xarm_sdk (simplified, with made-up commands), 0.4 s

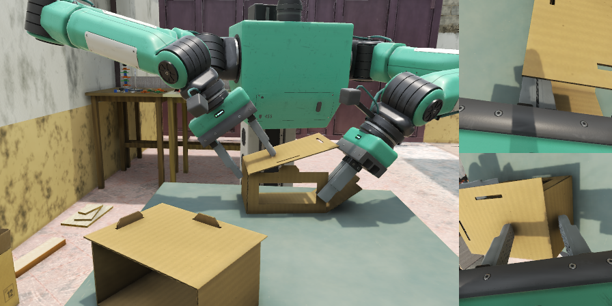R 524 -222 84, 9 57 -81, -11 -81 -58, 60. L 585 -108 37, -7 -63 -77, -99 13 -1, 1. Camera 1132 -382 254, -95 18 -24, 19 98 1
right.set_servo_cartesian([523.6, -221.5, 83.9, -144.5, -0.6, -8.1])
right.set_gripper_position(466)
left.set_servo_cartesian([584.8, -108.3, 37.5, -178.9, -39.4, -98.3])
left.set_gripper_position(6)

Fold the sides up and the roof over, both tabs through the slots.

right.set_servo_cartesian([524.5, -217.4, 83.5, -152.3, -0.8, -7.9])
left.set_servo_cartesian([585.0, -108.8, 34.6, -179.4, -38.7, -98.0])
left.set_gripper_position(0)
